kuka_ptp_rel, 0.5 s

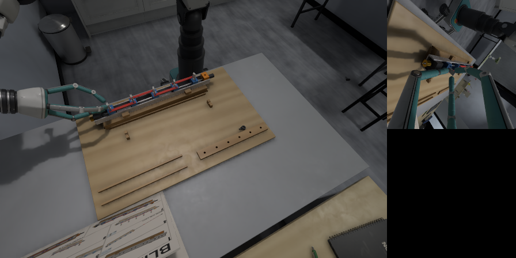R joints 93 90 -110 63 -32 100 52, 399 -513 95, -1 83 -56, -5 56 83, 18, tips 0 -15 200, 14 8 199, -13 8 199. Torso joints 250. Base. Camera 850 -419 607, -43 23 -87, 43 90 3

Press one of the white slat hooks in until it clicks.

PTP_REL {A1 0.22, A2 -0.55, A3 0.73, A4 -2.34, A5 -0.36, A6 2.03, A7 -0.20}
GRIP(17.7)
